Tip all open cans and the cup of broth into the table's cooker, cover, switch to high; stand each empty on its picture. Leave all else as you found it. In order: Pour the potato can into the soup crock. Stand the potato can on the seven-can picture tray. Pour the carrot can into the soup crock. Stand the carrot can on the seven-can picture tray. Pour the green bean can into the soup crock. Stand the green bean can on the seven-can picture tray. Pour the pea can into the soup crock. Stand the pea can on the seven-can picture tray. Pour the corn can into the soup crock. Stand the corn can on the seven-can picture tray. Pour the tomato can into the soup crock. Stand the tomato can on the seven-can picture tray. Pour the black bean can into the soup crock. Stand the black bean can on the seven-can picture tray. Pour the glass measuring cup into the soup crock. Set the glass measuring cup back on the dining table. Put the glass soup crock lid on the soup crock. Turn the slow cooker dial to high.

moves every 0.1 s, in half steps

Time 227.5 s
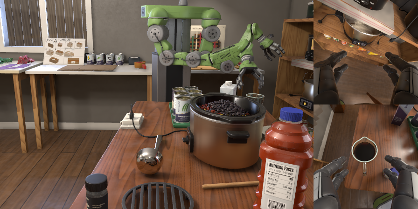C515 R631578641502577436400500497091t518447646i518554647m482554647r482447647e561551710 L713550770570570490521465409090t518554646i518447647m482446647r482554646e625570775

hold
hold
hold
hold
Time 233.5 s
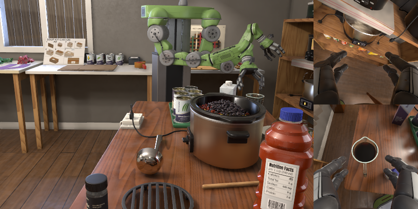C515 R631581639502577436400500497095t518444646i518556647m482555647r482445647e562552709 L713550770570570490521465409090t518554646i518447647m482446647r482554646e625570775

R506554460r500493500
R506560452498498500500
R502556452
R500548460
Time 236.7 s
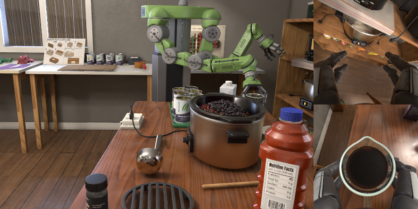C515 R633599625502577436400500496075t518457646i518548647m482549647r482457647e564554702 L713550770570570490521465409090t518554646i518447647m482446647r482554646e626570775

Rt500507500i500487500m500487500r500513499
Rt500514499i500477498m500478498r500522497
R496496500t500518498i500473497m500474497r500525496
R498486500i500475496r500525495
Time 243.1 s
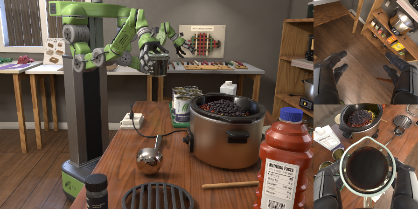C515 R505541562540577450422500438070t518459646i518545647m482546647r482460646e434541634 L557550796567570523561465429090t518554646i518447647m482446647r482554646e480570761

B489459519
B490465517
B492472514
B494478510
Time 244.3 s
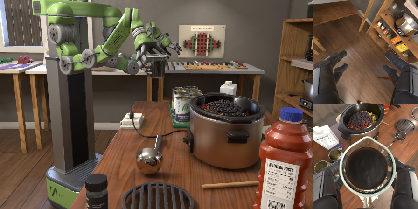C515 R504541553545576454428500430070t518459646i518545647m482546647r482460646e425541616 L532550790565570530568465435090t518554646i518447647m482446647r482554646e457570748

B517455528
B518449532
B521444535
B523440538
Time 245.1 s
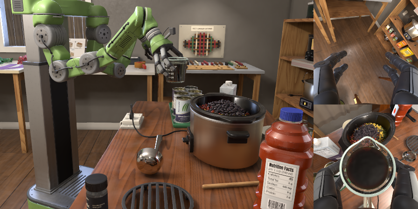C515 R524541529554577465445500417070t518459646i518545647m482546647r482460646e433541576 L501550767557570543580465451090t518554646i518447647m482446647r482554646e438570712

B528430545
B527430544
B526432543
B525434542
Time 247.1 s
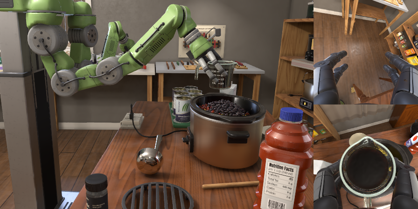C515 R560541505562577482472500404070t518459646i518545647m482546647r482460646e461541521 L468550726542570558591465477090t518554646i518447647m482446647r482554646e424570651

hold
hold
hold
hold
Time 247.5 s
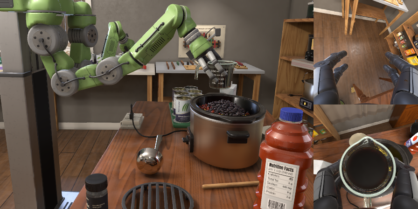C515 R560541505562577482472500404070t518459646i518545647m482546647r482460646e461541520 L468550726542570558591465477090t518554646i518447647m482446647r482554646e424570651

hold
R488508494
R480520490500502500500
R476528492506508506500
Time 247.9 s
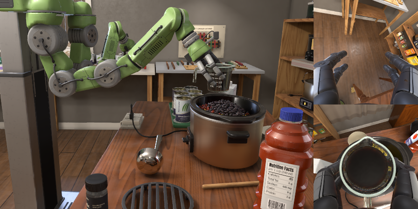C515 R558544504561577482471500404070t518459646i518545647m482546647r482460646e459543520 L468550726542570558591465477090t518554646i518447647m482446647r482554646e424570651

R478520498514514512500
R488508508524524520500
R500496516530534522500
R510488522532542522500
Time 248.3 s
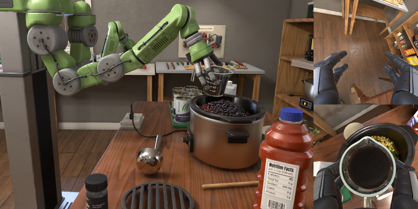C515 R557547506547587486452512413070t518459646i518545647m482546647r482460646e463538520 L468550726542570558591465477090t518554646i518447647m482446647r482554646e424570651

R514490522530546518500
R516488518528550512500
R518490516526550508500
R520490512522548504500
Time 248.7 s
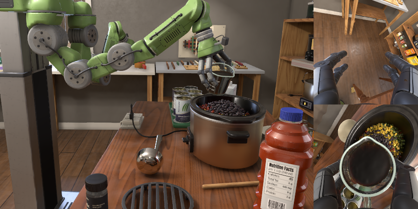C515 R561546510535593489424521439070t518459646i518545647m482546647r482460646e472528520 L468550726542570558591465477090t518554646i518447647m482446647r482554646e424570651

R522494510520548502500
R522494506518548500500
R524494504518548498500
R524494500516546496500
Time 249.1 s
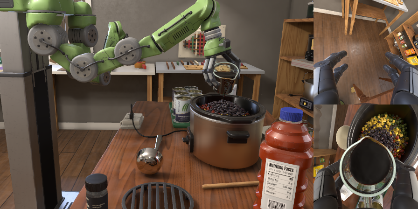C515 R566546511531595490408527471070t518459646i518545647m482546647r482460646e478523521 L468550726542570558591465477090t518554646i518447647m482446647r482554646e424570651

R524494498516546494500
R522494496516544494500
R522494494514544494500
R520494490514542492500
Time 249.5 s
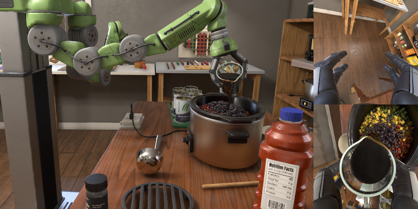C515 R571546511530595490405531500070t518460646i518545647m482546647r482460646e482520520 L468550726542570558591465477090t518554646i518447647m482446647r482554646e424570651

R520494490514542490500
R518494488512540490500
R518494486512540490500
R516494484512538488500
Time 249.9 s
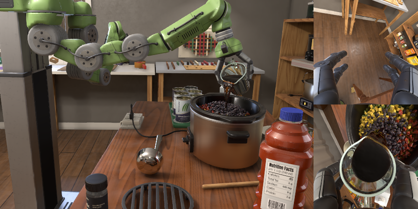C515 R577546508534594489413535534070t518460646i518546647m482546647r482460646e485519520 L468550726542570558591465477090t518554646i518447647m482446647r482554646e424570651

R514496482514538486500
R512496482514538484500
R512498482512538482500
R510498482512536478500
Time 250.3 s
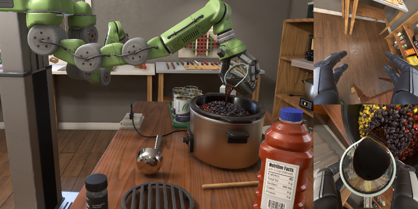C515 R580546505541590487430540559070t518460646i518546647m482546647r482460646e485523518 L468550726542570558591465477090t518554646i518447647m482446647r482554646e424570651

R508498480512534476500i501474496m501474497r501524496
R504500480512532474500
R502500480512530472500
R498504482510528470500
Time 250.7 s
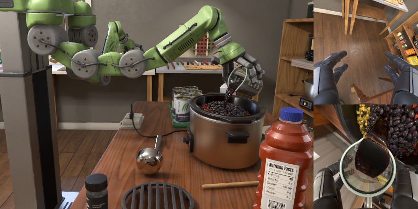C515 R582547501554582484454546576070t518460646i518546647m482547647r482460646e483534517 L468550726542570558591465477090t518554646i518447647m482446647r482554646e424570651

R498504484510526466500
R494504486508522464500
R492502486508518462500
R490502488506516460500
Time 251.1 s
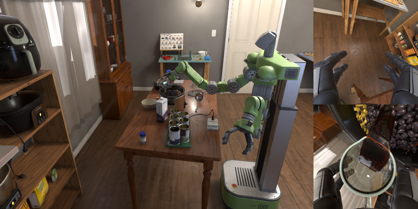C525 R509660714434569530513549414070t518460646i518546647m482547647r482460646e612662681 L593663473451570448413465535090t518554646i518447647m482446647r482554646e647682542

R515500508499514540500
R517498506499512540500
R519494506501510542500
R521496504501508542500
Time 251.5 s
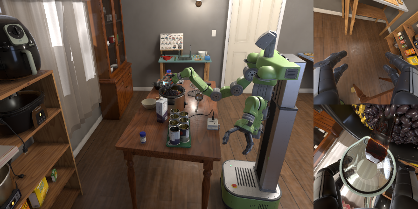C525 R512660715419545537488550414070t518460646i518546647m482547647r482460646e621677679 L593663473451570448413465535090t518554646i518447647m482446647r482554646e647682542

R522496501503506542500
R522496501502504536500
R518498500501502528500
R510496503502502518500
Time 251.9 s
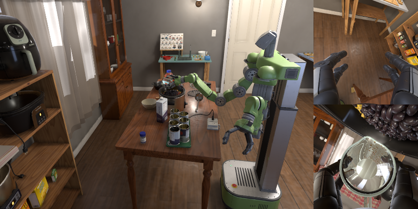C525 R515659715412525540475546415070t518460646i518546647m482547647r482460646e631688677 L593663473451570448413465535090t518554646i518447647m482446647r482554646e647682542

R504498502501500508500
hold
hold
hold
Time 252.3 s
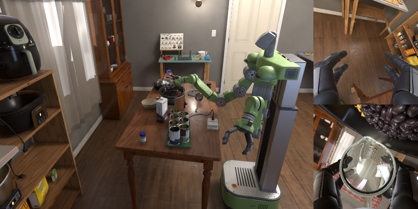C525 R515659716411523540474546415070t518460646i518546647m482547647r482460646e632690677 L593663473451570448413465535090t518554646i518447647m482446647r482554646e647682542

hold
hold
R494498501500498484500
R484498502498496466500
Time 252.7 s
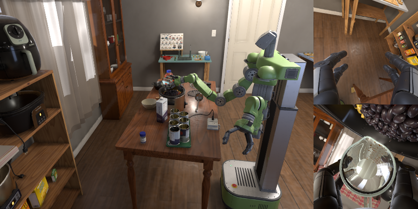C525 R514659716413529539478548415070t518460646i518546647m482547647r482460646e631688677 L593663473451570448413465535090t518554646i518447647m482446647r482554646e647682542

R478498499498492448500i501475496m501474497r501523496
R475500495498488434500
R476496489501482427500
R484488484503474425500i501474496m501474497r501523496
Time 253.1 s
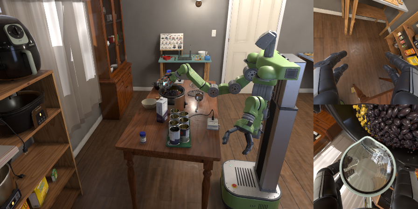C525 R509661715428562532505551414070t518460646i518546647m482547647r482460646e615668680 L593663473451570448413465535090t518554646i518447647m482446647r482554646e647682542

R495484476506464431500
R505480471508456437500i501475497m501474497r501523496
R512484466513446444500i501475496m501474496r501524496
R520484463517440454500i501474496m501474497r501524496
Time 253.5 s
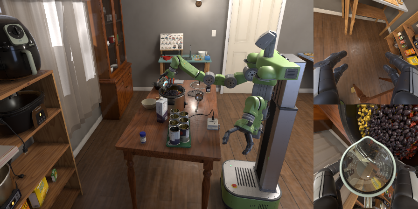C525 R510659708458589519558542430070t518460646i518546647m482547647r482460647e604641682 L593663473451570448413465535090t518554646i518447647m482446647r482554646e647682542

R533474460518440464500i501474496m501474497r501523496
R543462453517446472500i501474496m501474497r501524496
R544454432517452478500i501474496m501474497r501524496
R540458411520456479500i501474497m501474497r501524496
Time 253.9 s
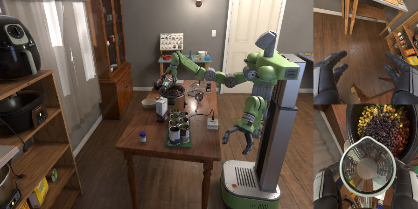C525 R518653696470594517586534462070t518460646i518546647m482546647r482460647e604631677 L593663473451570448413465535090t518554646i518447647m482446647r482554646e647682542

R532468395522458479500i501474497m501474497r501524496
R523478394524456479500i501474497m501474497r501524496
R518488397526454481500i501474496m501474497r501524496
R516494399528452484500i501474496m501474497r501524496
